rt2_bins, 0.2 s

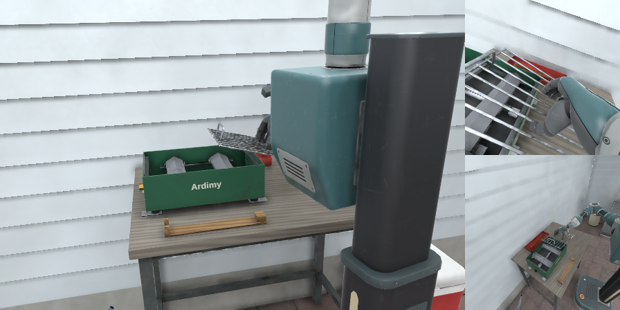R 520 -85 931, 10 37 -92, 98 -19 3, 69, tips 14 6 124, 20 90 125, 4 90 125, -13 90 122, -27 86 109. Base. Camera -483 444 1284, 87 -37 -32, -40 -92 -3

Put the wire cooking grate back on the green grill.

0 134 157 135 118 128 127 112 128 128 128 128 128 128 128 128 128 128 128 128 128 128 128 128 128 128
